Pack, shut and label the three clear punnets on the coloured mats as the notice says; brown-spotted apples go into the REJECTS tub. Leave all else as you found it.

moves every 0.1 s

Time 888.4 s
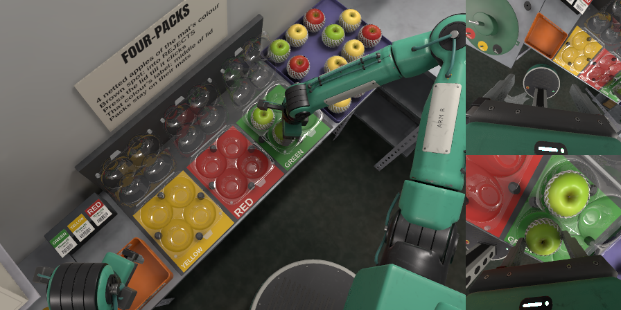C571 R542785366493600500502500600073e618670367 L451699253500600500541499591110e454666162

Re498502501
hold
R501498499500499500500
hold
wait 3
R502498498
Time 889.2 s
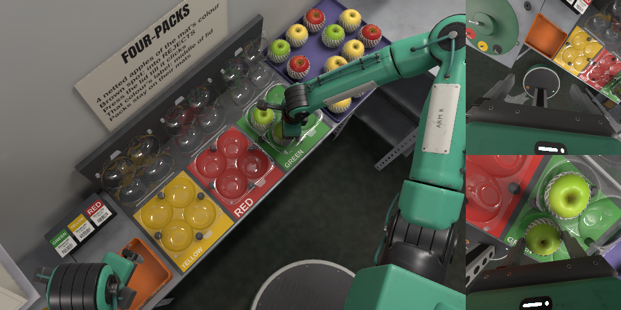C571 R542785366493600500502500600073e618671368 L450699253500600500541499591110e454666162

R502497498
hold
hold
hold
R501498498501500500521
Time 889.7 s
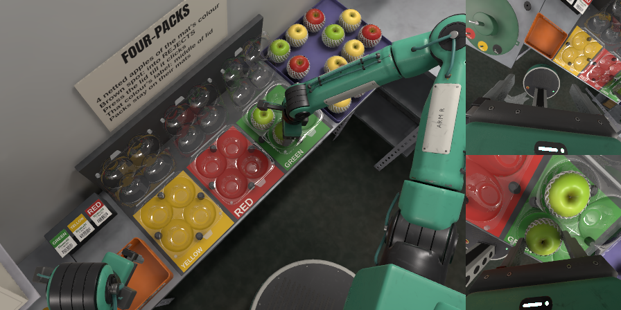C571 R542785366493600500502500600075e618670367 L450699253500600500541499591110e454666162

hold
hold
R501499499
R501491500
R502477500
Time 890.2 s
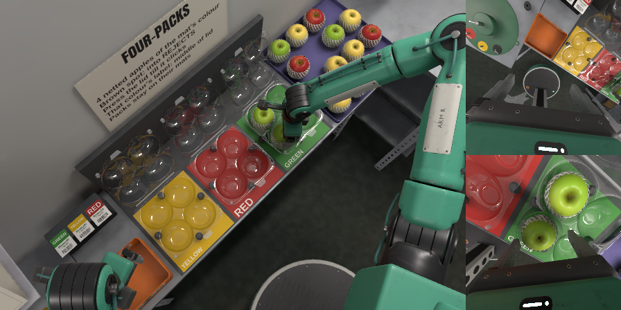C571 R542782366493600500502500600094e619669367 L450699253500600500541499591110e454666162

R507469510
R516470525500501500500
R524479539e520490490
R528490547501500500500e516496493
R529498551502500499500e513503497
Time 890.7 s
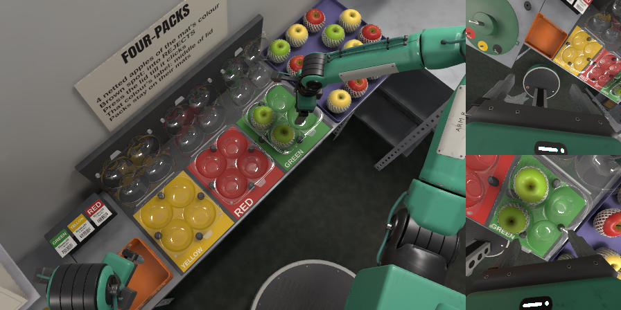C571 R552772384493600501502499600094e629663362 L451699253500600500541499591110e454666162

R529500551e511508500
R528499550e509510501
R529499549e507512502
R529499549502500499500
R529499550
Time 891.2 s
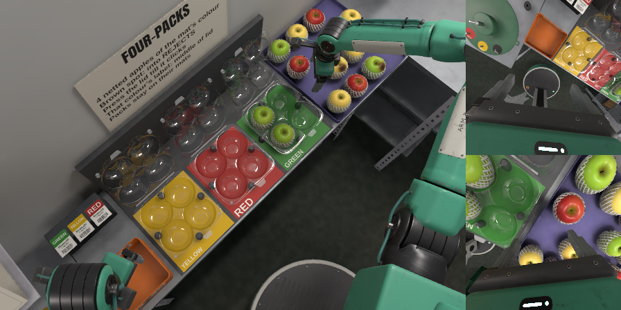C571 R564773408493600502502498600094e634668362 L450699253500600500541499591110e454666162

R528499549
R528500549502500500500
R528499550e499526509
R527499549502500499500e496530510
R526498549
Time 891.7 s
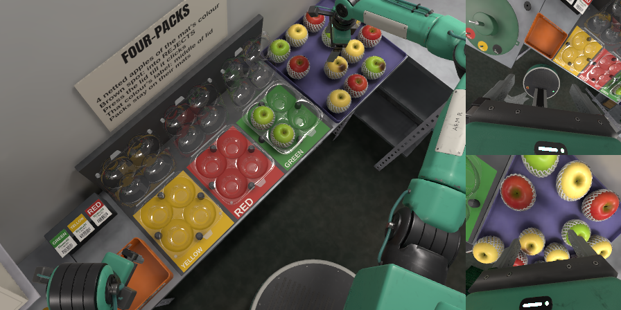C571 R580773438493600504502496600094e635680365 L450699253500600500541499591110e454666162

R524499547502500499500
R523499542
R522501533e496579505 Le499501502
R517502520e491563502
Re490536502
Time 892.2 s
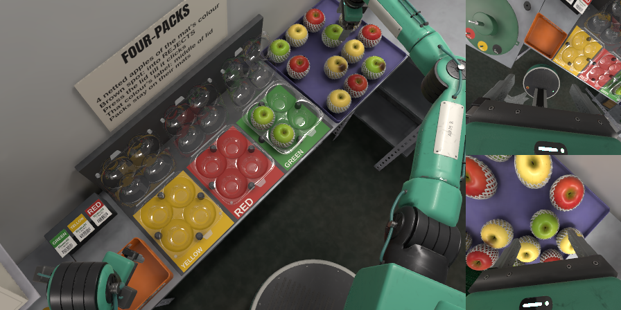C571 R590774457493600505502495600094e633710369 L451699253500600500541499591110e454666162

R500499500501501499500
R500498497
hold
hold
R499507500500500500496
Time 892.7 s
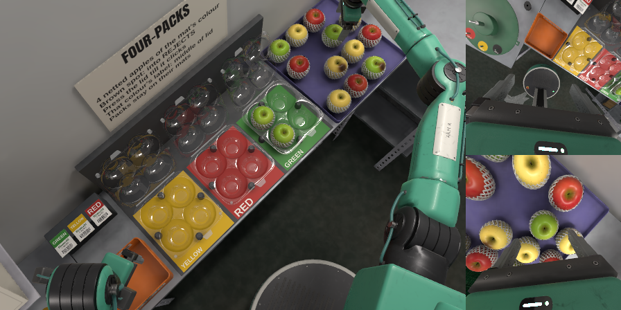C571 R589774457494600506502494600094e632713369 L450699253500600500541499591110e454666162

R498517502
R497524501500500500496
R499524499
R500521498501500500496
R502516497
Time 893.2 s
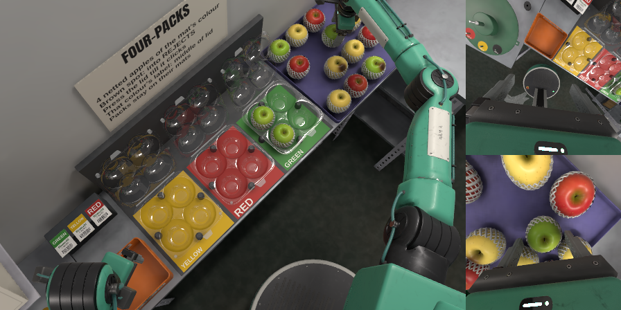C571 R588786458494600506502494600082e628722369 L450699253500600500541499591110e454666162

R502508498500500500497
hold
R500499498
R500499497501500500496
hold
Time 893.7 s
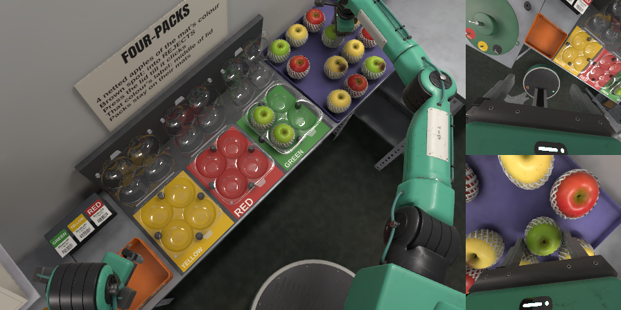C571 R588788458494600507502493600075e628723369 L450699253500600500541499591110e454666162

R501498497500500500496
hold
R501496498
R501484498
R501470497500500500496
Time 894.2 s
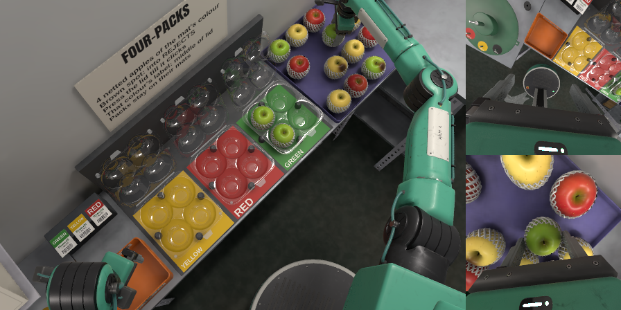C571 R588785458494600506502494600074e628722369 L450699253500600500541500591110e454666162

R499456492
R496451485e517457499
R493460479501500501500e518436499
R491475475500500501500e509431497
R491486473e502442495
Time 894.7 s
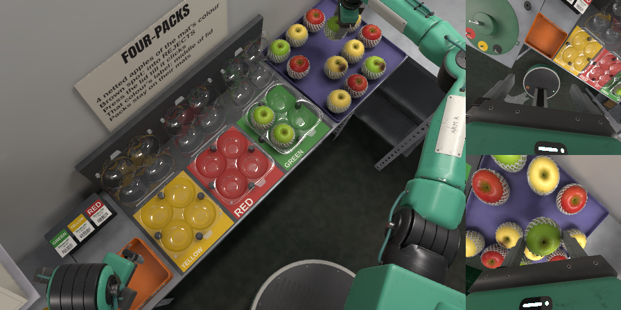C571 R584768450494600506502494600073e635696368 L451699253500600500541499591110e454667162

R490488471e502456494
R486492462499500501500e506465491
R481496453e505467490
R477498449498500501500e502473492
R473499449e499480494
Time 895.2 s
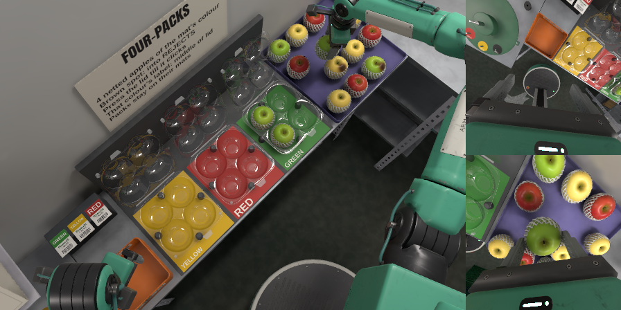C571 R574766428494600504502496600073e637674363 L450699253500600500541499591110e454666162

R468499453e496489498
R465499457498500500500e494496501
R461499459498500501500e491502505
R459500461e488508508
R457500463499500501500e485511510
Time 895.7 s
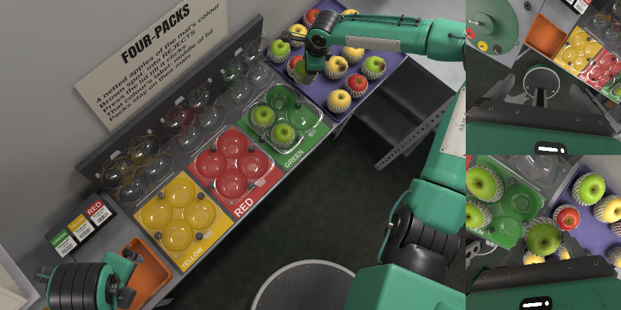C571 R555766406494600502502498600073e634671363 L450699253500600500541500591110e454666162

R456504464e478512512
R462516470499499501500e476515513
R470529476499499501500e478524514
R485533487e484524511
R496531495
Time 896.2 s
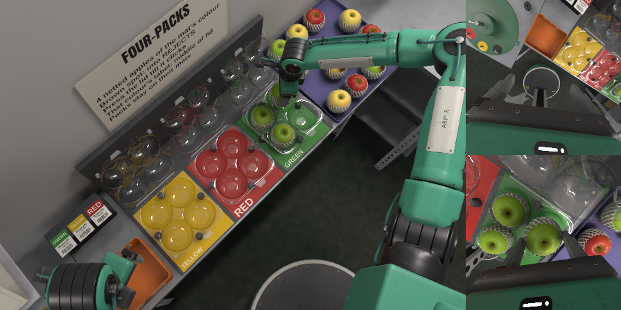C571 R540778395493600500502500600073e624679369 L450700253500600500541500591110e454666162

R501525499
R501518499
R501508499
hold
hold
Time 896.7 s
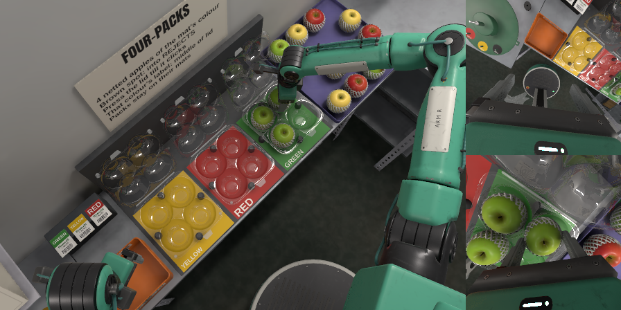C571 R540785395493600500502500600073e621682370 L450699253500600500541499591110e454666162

hold
hold
R502498499500500500521
R501499498
R501499498
hold
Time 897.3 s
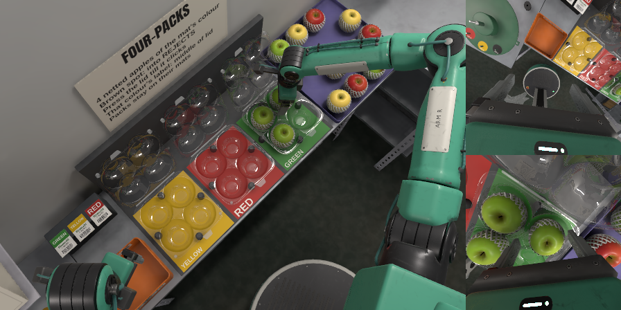C571 R540785395493600500502500600094e621683370 L450699253500600500541499591110e454666162

hold
R502489499
R503475500
R510468507501501501500e510485494
R522470518502502501500e512477491
